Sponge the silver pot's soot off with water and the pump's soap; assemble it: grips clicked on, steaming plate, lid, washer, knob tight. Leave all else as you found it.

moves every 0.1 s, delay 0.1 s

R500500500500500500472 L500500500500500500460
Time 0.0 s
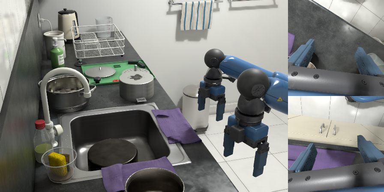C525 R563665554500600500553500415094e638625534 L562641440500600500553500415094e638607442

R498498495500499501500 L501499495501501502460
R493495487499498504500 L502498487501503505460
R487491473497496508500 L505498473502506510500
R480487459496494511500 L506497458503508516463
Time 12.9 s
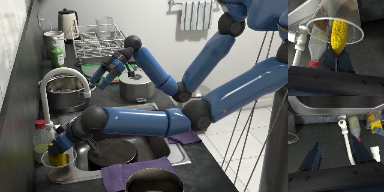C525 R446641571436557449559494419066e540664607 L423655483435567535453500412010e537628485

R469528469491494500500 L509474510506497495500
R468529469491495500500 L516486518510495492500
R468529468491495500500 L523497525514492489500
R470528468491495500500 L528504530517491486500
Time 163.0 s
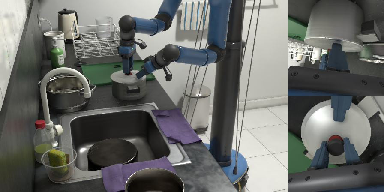C525 R479653645500600500464500407036e523608710 L490655636438564545441499419000e587635660

R500501500500510500500 L499506500
R500501499500513500500 L500507500
R499501498500514500500
R498501498500514500500 L500508501
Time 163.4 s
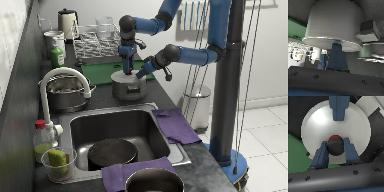C525 R479653646500600500455500411036e523608710 L490655635437563545441498419000e587635660

R498501497500514500500
R498501497499511500500
hold
hold
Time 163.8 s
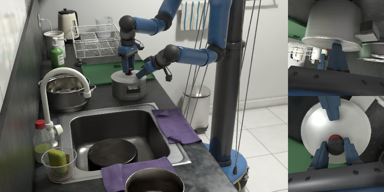C525 R479653646500600500442500418037e523608710 L490655635436563545441498419000e587635660

R499501499500500500500
hold
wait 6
R499501499500500500522
hold
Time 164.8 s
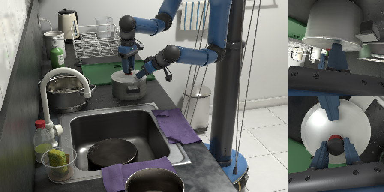C525 R479653646500600500442500419036e523608710 L490655635436563545441498419000e587635660

hold
hold
hold
hold
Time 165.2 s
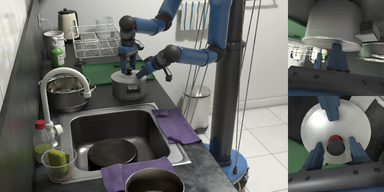C525 R479653646500600500442500419058e524608710 L490655635436563545441498419000e587635660

hold
R499497499500501500500 L500506501
R498491498500502500500 L500503501500500498540
R498482499499502500500 L501496499500500498540
R499474501497500502526 L504487494500500499540
R499474509494497504500 L510478485500500499540
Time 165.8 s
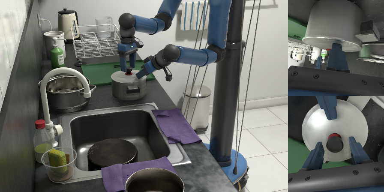C525 R478649645499600500440499420058e523608710 L490655635437563545441499419000e587635660

R499479520491494507500 L517474476500501499540
R499485530490491509500 L521474470500501499540
R499490538491489510500 L522475468500500500540
R499494542493489510500 L518480473500500500531
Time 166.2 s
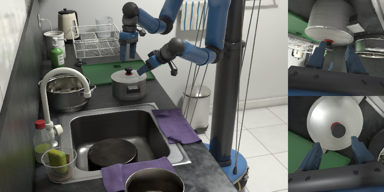C525 R478639653490599487448483416075e527616718 L497644625438564546441500420053e582635655

R499495543496488510500 L512486481
R499494542497488510500 L506492490
R499494541498489509500 L502497497
R499496533499492508500
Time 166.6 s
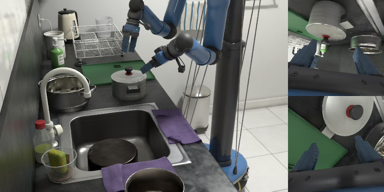C525 R478636672478594475467469411084e534626734 L503638616438564546441500420084e579635650

R499497523499495506500
R499498512499497504500
R500500504 L500500499
hold
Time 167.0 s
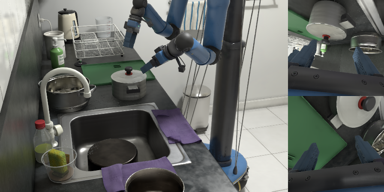C525 R478634683472591471479465409084e539630743 L503638617438564546441500420084e579635650

hold
R500500500
hold
hold
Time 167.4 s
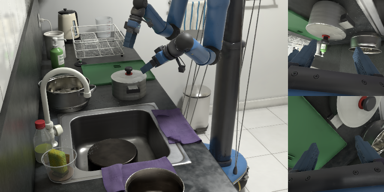C525 R478634682471591471479465409084e539630743 L503638616438564546441500420084e579635649

hold
hold
hold
hold
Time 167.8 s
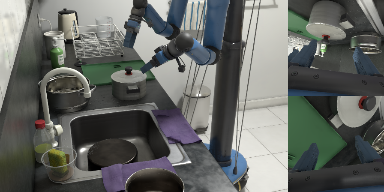C525 R478634683471591471479465409084e539630743 L503638616438564546441500420084e579635650

hold
hold
hold
hold
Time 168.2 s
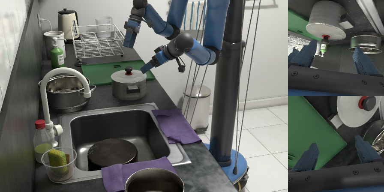C525 R478634682471591471479465409084e539630743 L503638616438564546441500420084e579635650

done
